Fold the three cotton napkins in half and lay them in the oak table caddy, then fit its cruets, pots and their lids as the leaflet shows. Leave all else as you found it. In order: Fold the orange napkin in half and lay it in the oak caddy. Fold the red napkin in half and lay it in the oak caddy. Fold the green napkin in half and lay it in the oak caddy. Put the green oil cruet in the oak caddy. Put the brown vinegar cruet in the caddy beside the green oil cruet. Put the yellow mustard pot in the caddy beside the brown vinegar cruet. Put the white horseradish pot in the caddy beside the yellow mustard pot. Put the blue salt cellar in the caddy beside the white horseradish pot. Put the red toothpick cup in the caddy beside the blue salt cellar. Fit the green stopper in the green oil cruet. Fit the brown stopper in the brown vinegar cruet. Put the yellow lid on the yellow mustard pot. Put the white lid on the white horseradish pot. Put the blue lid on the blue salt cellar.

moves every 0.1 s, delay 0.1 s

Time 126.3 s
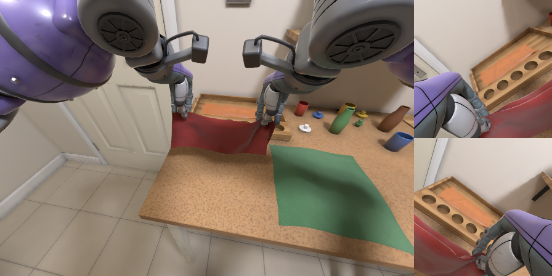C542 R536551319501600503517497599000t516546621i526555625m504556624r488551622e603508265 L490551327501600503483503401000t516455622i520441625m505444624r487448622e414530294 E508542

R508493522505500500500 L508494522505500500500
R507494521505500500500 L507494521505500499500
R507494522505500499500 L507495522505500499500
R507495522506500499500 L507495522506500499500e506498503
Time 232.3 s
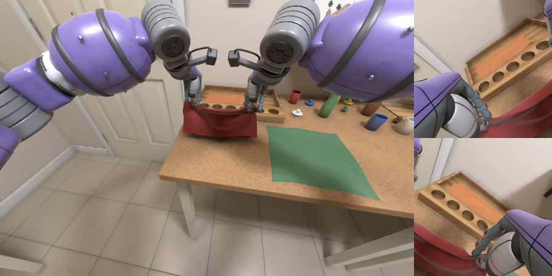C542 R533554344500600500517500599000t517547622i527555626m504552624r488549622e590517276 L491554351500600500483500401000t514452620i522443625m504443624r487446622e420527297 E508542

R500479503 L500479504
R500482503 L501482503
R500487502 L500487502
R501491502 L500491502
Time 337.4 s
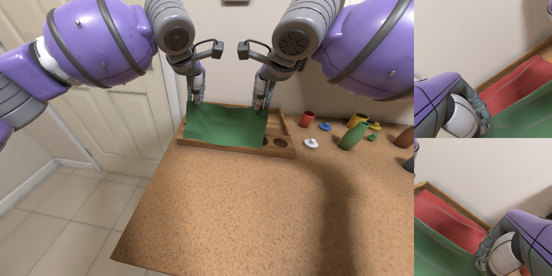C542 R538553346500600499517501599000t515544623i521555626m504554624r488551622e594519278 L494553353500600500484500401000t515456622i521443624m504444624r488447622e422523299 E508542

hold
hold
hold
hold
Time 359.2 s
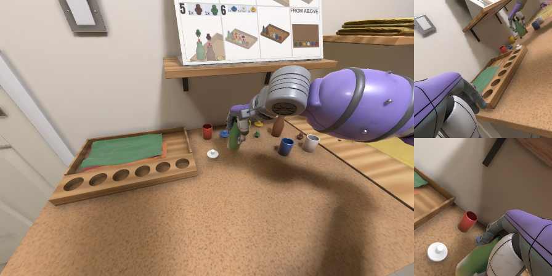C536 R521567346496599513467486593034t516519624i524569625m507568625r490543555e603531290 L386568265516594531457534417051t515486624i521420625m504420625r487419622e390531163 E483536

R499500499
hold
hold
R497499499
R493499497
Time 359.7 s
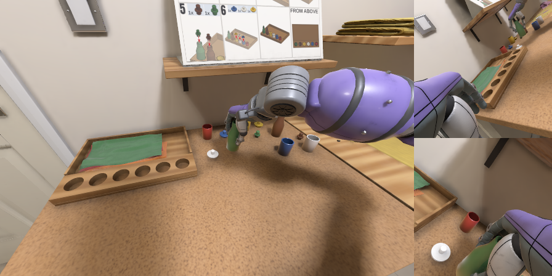C536 R520566345496599513467486593034t516519624i524569625m507568625r490543555e602531291 L386568265516594531457534417051t515486624i521420625m504420625r487419622e390531163 E483536

R486498494500499500500
R479497492
R471497489500498499500e479495517
R464497487499498499500e472494521
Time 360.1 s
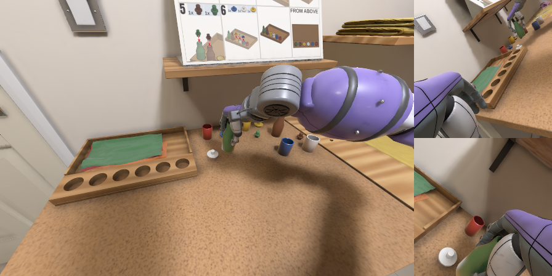C536 R515566342495599513466486593034t516519624i524569625m507568625r490543555e598531294 L386567265516594531457534417051t515486624i521420625m504420625r487419622e390531163 E483536

R462496487499498499500e470494521
R461496486500498499500
R460496486500498499500
R461498487500498500500
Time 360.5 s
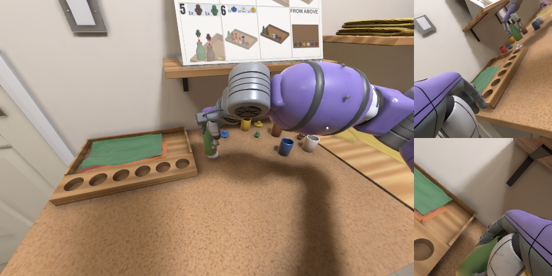C536 R499564337497599512463487592034t516519624i524569625m507568625r490543555e585529303 L386568265515594531457534417051t515486624i521420625m504420625r487419622e390531163 E483536

R462498487500497500500
R461498487
R460498487500498500500
R461499488500497500500
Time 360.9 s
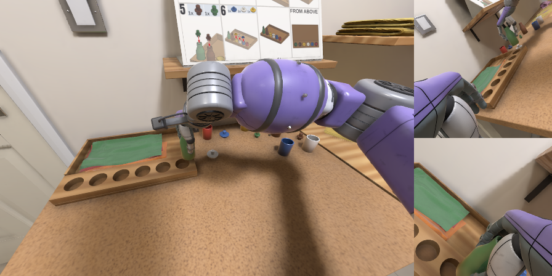C536 R482564331497599512460488591034t516519624i524569625m507568625r490543555e569528309 L386568265515594531457534417051t515486624i521420625m504420625r487419622e390531163 E483536

R462500489500497500500
R461500489500498500500
R459501488500498500500
R459501489500497500500
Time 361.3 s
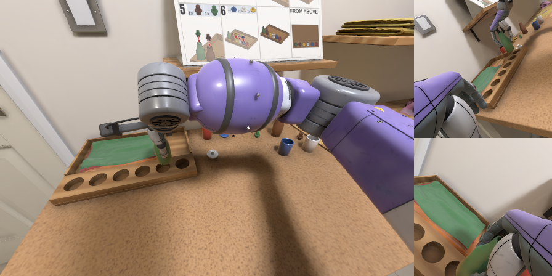C536 R465563326497599512457488589034t516519624i524569625m507568625r490543555e552527312 L386568265515594531457534417051t515486624i521420625m504420625r487419622e390531163 E483536

R459501490500497501500
R460500490501497501500
R460500490
R460500490500497500500
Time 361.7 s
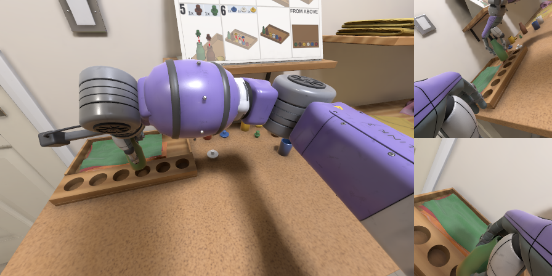C536 R448564321496599512453488587034t516519624i524569625m507568625r490543555e535527311 L386568265516594531457534417051t515486624i521420625m504420625r487419622e390531163 E483536

R460501490500497501500
R460502490500497501500
R460502491e465496486
R461502491501498500500e465488483
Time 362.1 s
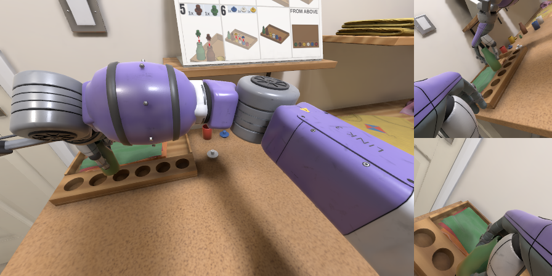C536 R431565316496599511450488586034t516519624i524569625m507568625r490543555e520526306 L386568265516594531457534417051t515486624i521420625m504420625r487419622e390531163 E483536

R462504491501498501500e466492482
R464507492500498501500t502522495
R470510494
R477511496501499500500
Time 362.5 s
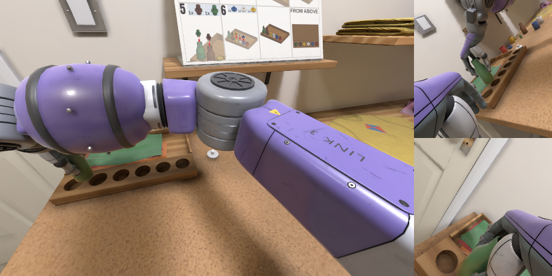C536 R414566312496599511447488584034t516519624i524569625m507568625r490543555e505524298 L386568265516594531457534417051t515486624i521420625m504420625r487419622e390531163 E483536

R485509497501499501500
R491505498
R496502500
R499501500
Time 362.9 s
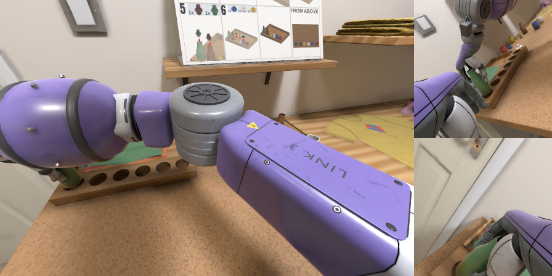C536 R407570311495599512447488584035t516519624i524569625m507568625r490543555e499526294 L386567265516594531457534417051t515486624i521420625m504420625r487419622e390531163 E483536

hold
R500500500
hold
R500501500
hold
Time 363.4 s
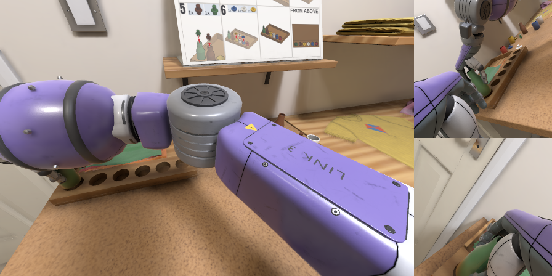C536 R407570311495599512446487584035t516519624i524569625m507568625r490543555e498526293 L386567265516594531457534417051t515486624i521420625m504420625r487419622e390531163 E483536

R500503500
R500504500501500499500
R500506500
R500507500
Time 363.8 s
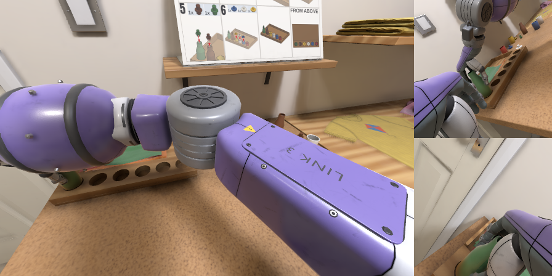C536 R407572311496599512446487583035t516519624i524569625m507568625r490543555e498527293 L386567265516594531457534417051t515486624i521420625m504420625r487419622e390531163 E483536

R500507500
R500507500
R500507500
R500505500
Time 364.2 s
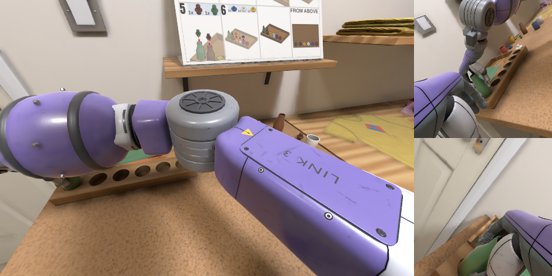C536 R407575311496599513446487583035t516519624i524569625m507568625r490543555e498528293 L386567265516594531457534417051t515486624i521420625m504420625r487419622e390531163 E483536

R500503500
R500502500
hold
Rt500522495
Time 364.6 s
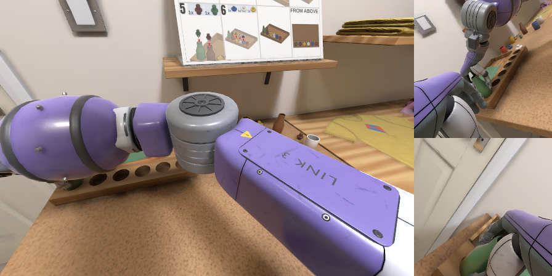C536 R407576311496599513446487583035t516519624i524569625m507568625r490543555e498529293 L386567265516594531457534417051t515486624i521420625m504420625r487419622e390531163 E483536

hold
hold
R500500500
R500501500
R500502500
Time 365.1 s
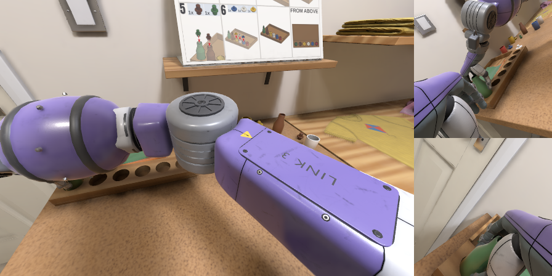C536 R407576311496599513446487583035t516519624i524569625m507568625r490543555e498529293 L386567265516594531457534417051t515486624i521420625m504420625r487419622e390531163 E483536

R500503500
hold
R500503500
hold
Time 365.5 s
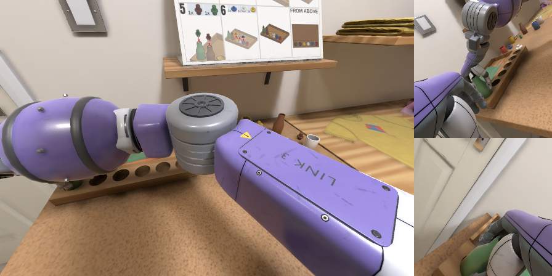C536 R407577311495599513446487583034t515519624i524569625m507569625r490543555e498529293 L386567265516594531457534417051t515486624i521420625m504420625r487419622e390531163 E483536

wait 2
R500502499
R500500499
R500499500
R500499500
R500498500
hold
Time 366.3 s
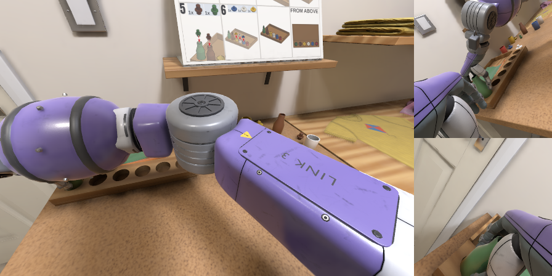C536 R407577311496599512446487583035t515519624i524569625m507568625r490543555e498529293 L386567265516594531457534417051t515486624i521420625m504420625r487419622e390531163 E483536

hold
hold
Rt502530492i498486496m499486495
R500501500t503532490i498485495m499485494
R500502500
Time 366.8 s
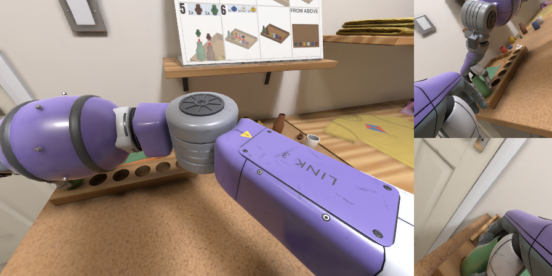C536 R407576311496599513446487583034t515519624i524569625m506568625r490543555e498529293 L386567265516594531457534417051t515486624i521420625m504420625r487419622e390531163 E483536

R500503500
R500503500
R500505500
R500506500
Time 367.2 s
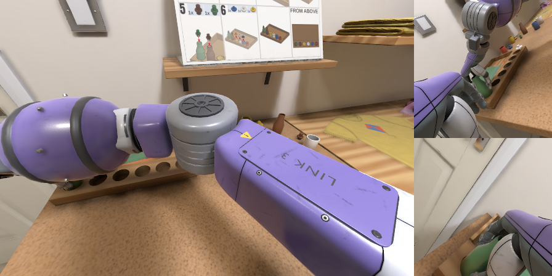C536 R407577311496599513446487583034t516520624i524569625m506569625r490543555e498529293 L386567265516594531457534417051t515486624i521420625m504420625r487419622e390531163 E483536

R500506500
R500507500
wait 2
R500506500
R500505500
R500504500
R500502500
R500500500
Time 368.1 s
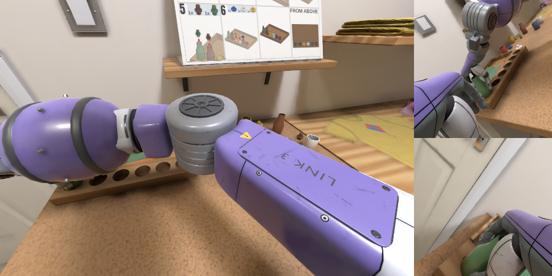C536 R407577311495599513446487583034t516521624i524569625m506569625r490543555e498529293 L386567265516594531457534417051t515486624i521420625m504420625r487419622e390531163 E483536

R500499500
R500498500
R500498500
hold
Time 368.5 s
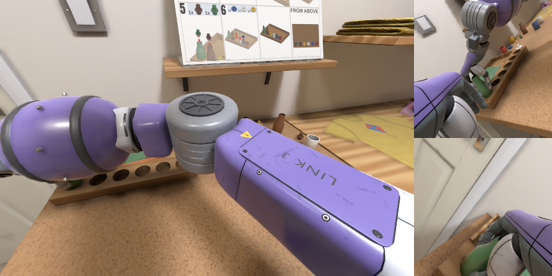C536 R407577311496599512446487583034t516520624i524569625m506569625r490543555e498529293 L386567265516594531457534417051t515486624i521420625m504420625r487419622e390531163 E483536

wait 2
R500501500
R500502500t501530491i498484495m500484494
R500502500
R500501500
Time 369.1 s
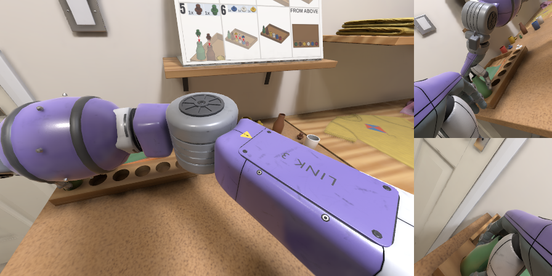C536 R407577311496599513446487583034t516520624i524569625m506569625r490543555e498529293 L386567265516594531457534417051t515486624i521420625m504420625r487419622e390531163 E483536

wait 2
Rt501516497i499492499m500492498
Rt501500500i500499500m500499500
Rt500499500i500501500m500501500
Rt500499500i500501500m500501500
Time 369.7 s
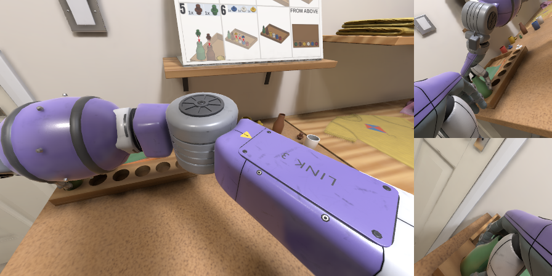C536 R407577311496599513446487583035t516519624i525570625m506569626r490543555e498529293 L386567265516594531457534417051t515486624i521420625m504420625r487419622e390531163 E483536

Rt500499500i500502500m500502500
R500501500t500498500i500502500m500502500
Rt499493500i499509500m500510500r500498504
Rt499490500i499513500m500514499r500499505
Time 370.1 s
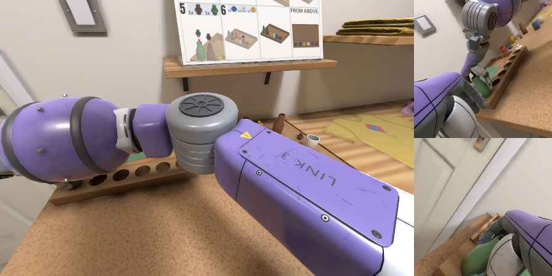C536 R407577311496599513446487583040t516517624i525572625m506572626r490543555e498529293 L386567265516594531457534417051t515486624i521420625m504420625r487419622e390531163 E483536

Rt499493500i499510500m500511499r500499505
Rr500499506
Rm500501500r500499505
Rr500499504
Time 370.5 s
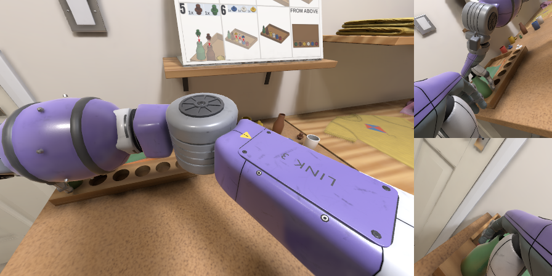C536 R407577311496599513446487583060t515509624i524584625m506585625r490541561e498529293 L386567265516594531457534417051t515486624i521420625m504420625r487419622e390531163 E483536

Rr500500502
hold
Rr500500501
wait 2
R501499500i500501500
R501498501500500501500t500498500i500503500m500503500
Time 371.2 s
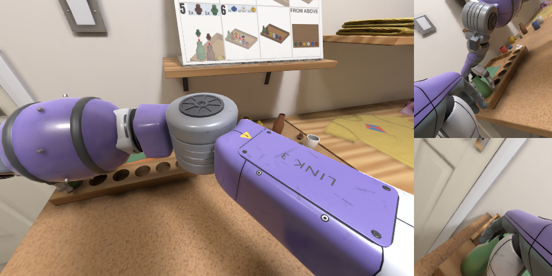C536 R407577311496599513446487583061t515509624i524584625m506585625r490540566e498529293 L386567265516594531457534417051t515486624i521420625m504420625r487419622e390531163 E483536

R503497503
R505495504t500498500i500503500
R509492505499500501500t500495500i500504500m500504500
R513490507499500502500t500497500i500503500m500502500
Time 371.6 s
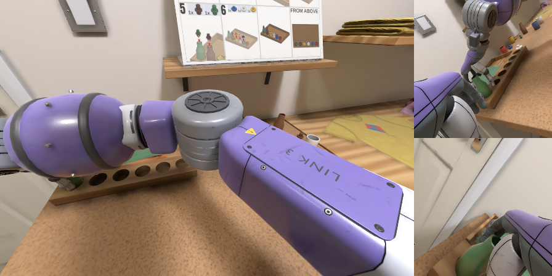C536 R408575312495599513446486583066t515507624i524587625m506588625r490540566e499529295 L386567265516594531457534417051t515486624i521420625m504420625r487419622e390531163 E483536

R517489508t500494500i500505500m500505500
R520488507t500498500i500502500m500502500
R526485507500501500500t500495500i500504500m500505500
R532484508500503501500t500497500m500503500
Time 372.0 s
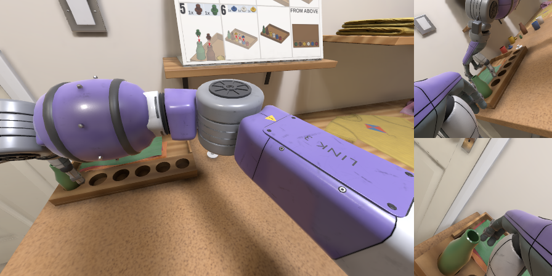C536 R416570315493599512447486584075t515502624i524592626m506592625r490540566e507526300 L386567265516594531457534417051t515486624i521420625m504420625r487419622e390531163 E483536

R537485508501504501500t500496500i500504500m500504500
R539487508501505500500i500503500
R539491507501505500500
R538495507501504500500t500499500m500501500
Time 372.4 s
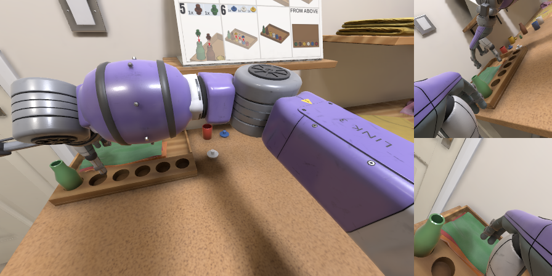C536 R432564319492599514452484586084t515498624i524596626m506596625r490540566e520522306 L386567265516594531457535417051t515486624i521420625m504420625r487419622e390531163 E483536

R539497506500504499500i500501500m500501500e534501509
R539497505500504499500
R540498504501504500500m500501500
R541498504501504500500t501499500m500501500
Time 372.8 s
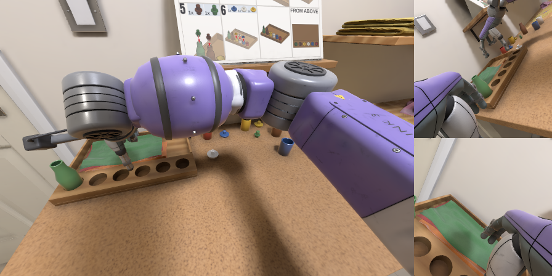C536 R448563322492598516458482589085t514497624i524597626m506597625r490540566e535522310 L386568265516594531457535417051t515486624i521420625m504420625r487419622e390531162 E483536

R540498504500504500500
R541498505500504500500i500501500m500501500
R540499505501503500500
R540499506501503500500t500499500m500501500
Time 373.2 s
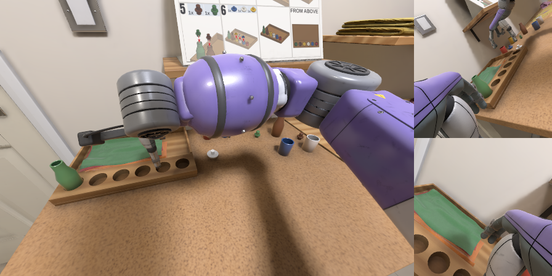C536 R466562324492598517463481591087t515496624i524598626m506598625r490540566e551521311 L386568265516594531457535417051t515486624i521420625m504420625r487419622e390531163 E483536

R540500508501504500500
R538500509501504500500t500499500i500501500m500501500
R538501510501504499500
R538500511502503500500t500499500i500501500m500502500
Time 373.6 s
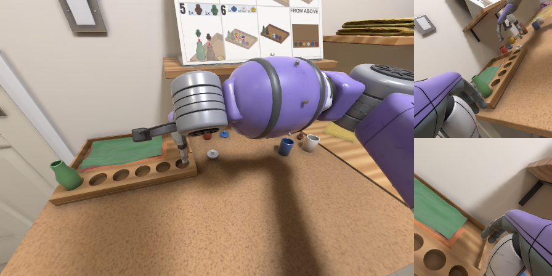C536 R483562327492598520468479592089t515495624i524599625m506599625r490540566e567522309 L386567265516594531457534417051t515486624i521420625m504420625r487419622e390531163 E483536

R538500513502503500500
R538500513502504500500t500498500i500501500m500502500
R538500513503504500500
R538500513503504500500i500502500m500502500
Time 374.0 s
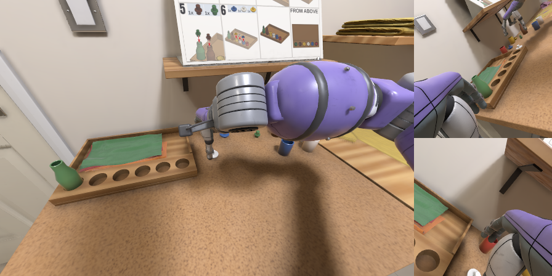C536 R499562333493597523472476593093t515493624i524600625m506601625r490540566e583525304 L386568265516594531457534417051t515486624i521420625m504420625r487419622e390531163 E483536

R538501513503504501500t500499500m500501500e532504478
R538501514503504501500t500499500m500502500e532502476
R537500514503504501500i499501500m500501500
R537500515504504500500t500499500m500501500
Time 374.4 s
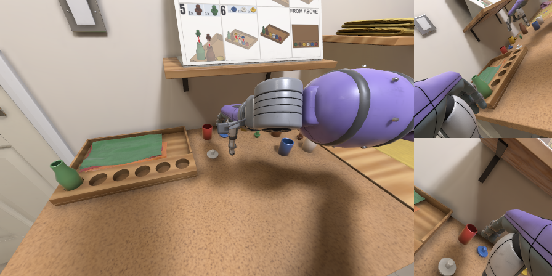C536 R515562339494596528478471593096t515491624i524602625m506602625r490540566e598526294 L386568265516594531457534417051t515486624i521420625m504420625r487419622e390531163 E483536

R537501515504503500500m500501500
R537501515503503501500
R537500515503504501500
R536500515503504501500i500501500
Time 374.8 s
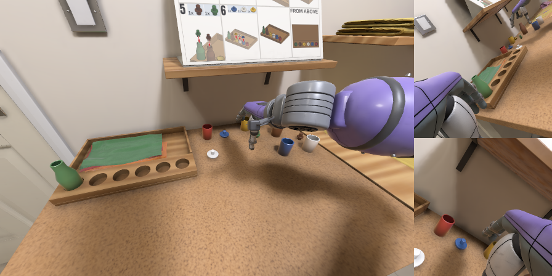C536 R531562346494594533483466593096t515491624i523603625m506603625r490540566e609529283 L386568265516594531457534417051t515486624i521420625m504420625r487419622e390531163 E483536

R536501516503504500500
R536501516503503500500
R537500519503503501500
R538501521503504501500
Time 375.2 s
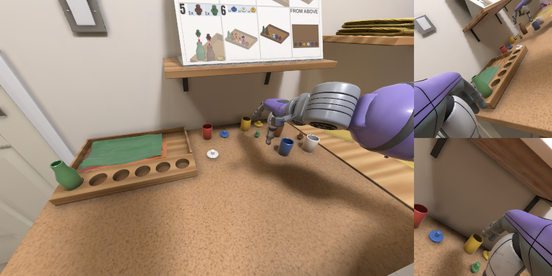C536 R546562353495593538488462592096t515491624i523602625m506603625r490540566e616531274 L386568265516594531457534417051t515486624i521420625m504420625r487419622e390531163 E483536

R540501525503504500500
R540501527503504500500
R537501528503504500500
R534501528502504500500
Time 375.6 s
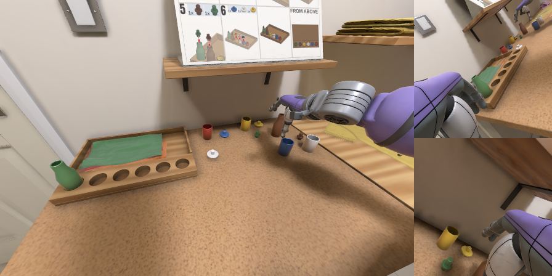C536 R563563365497591541493459591096t515491624i523602625m506603625r490540566e619532268 L386568265516594531457534417051t515486624i521420625m504420625r487419622e390531163 E483536

R526502525502503500500
R519503522502502500500t500501500i501500500m500499500
R510504519500502500500
R504506517497502500500t500504501i500499500m500497500
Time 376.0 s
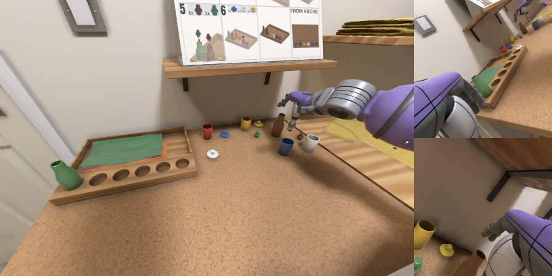C536 R574564375498590543497457590096t515491624i524602626m506603625r490540566e618532269 L386568265516594531457534417051t515486624i521420625m504420625r487419622e390531163 E483536

R501510516494502500500i500498500m500496500e491497518
R500513515492501500500t500506500m500495500
R499513512492501500500i500501499m500495500
R499514507493500499500i500500498m500495500
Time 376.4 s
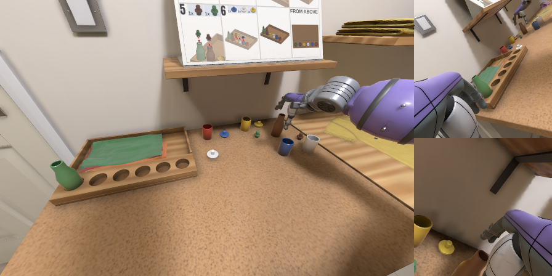C536 R574568382499594534499466594085t515497625i523596627m506598625r490540566e614531276 L386568265516594531457534417051t515486624i521420625m504420625r487419622e390531163 E483536

R499512504494500499500t500504500i500497498m500495500
R500510502494500500500i500504499m500499500
R500510501495500500500t500516501i500501501m500493500r500500498
R500510500496500500500t500504500i500497499m500495500r500499500
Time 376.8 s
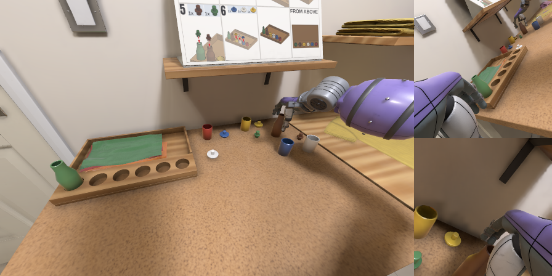C536 R574574383500597525499475597080t515501625i523598626m506594625r490540566e611532281 L386568265516594531457534417051t515486624i521420625m504420625r487419622e390531163 E483536

R500510501496500500500t500503500i500492499m500495500r500500501
R500510501496500500500t500501499i500495498m500495500r500500501
R500508501496500500500i501493499
R500506500i500496500m500496500
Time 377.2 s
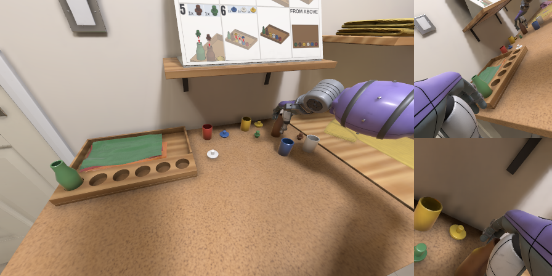C536 R574578383500598519499481598065t515508624i523590625m506587625r490540566e610532283 L386568265516594531457534417051t515486624i521420625m504420625r487419622e390531163 E483536

R500504500499500500500t500501500i500495500
R500502500499500500500t500504500i500499500m500498500
Rt500501500i500498500m500499500
hold
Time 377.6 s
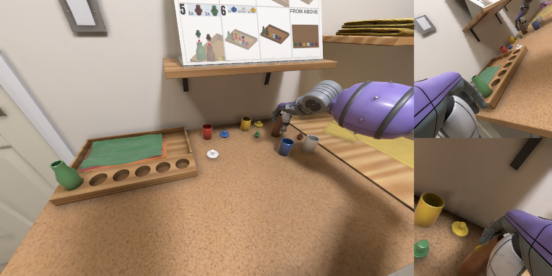C536 R574580383500599517498483598058t515511624i524585625m506584625r490540566e609532284 L386568265516594531457534417051t515486624i521420625m504420625r487419622e390531163 E483536

hold
Rt500501500i500497500m500498500
R501500500t500504500i500498500
Rt500509500i500496500m500496499r500500498
Rt500502500i500499500m500499500r500500499
Rt500501500i500498500m500498500r500500501
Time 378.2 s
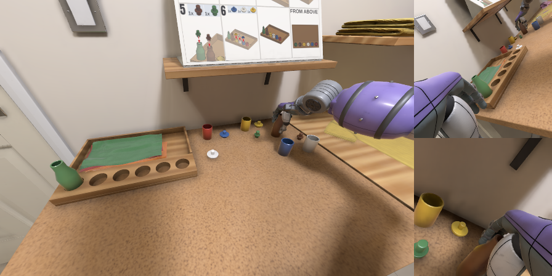C536 R574579383500598517498483598049t515516624i524581625m506580625r490540565e609532284 L386568265516594531457534417051t515486624i521420625m504420625r487419622e390531163 E483536

Rt500503500i500495500m500496500r500500501
Rm500495500
Ri500495500m500495500
Rt500499500i500495500m500495500
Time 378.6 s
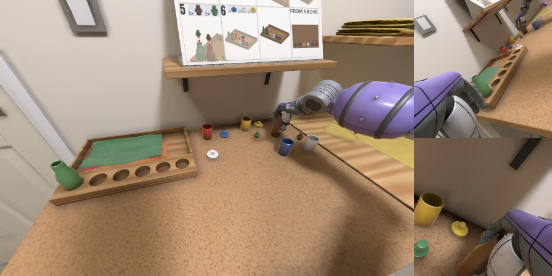C536 R574579383500599517498483598043t515519624i524576625m506576625r490540566e609532284 L386568265516594531457534417051t515486624i521420625m504420625r487419622e390531163 E483536

Ri500495500m500495500
Ri500495500m500495500
Ri500495500m500495500
Ri500495500m501500500
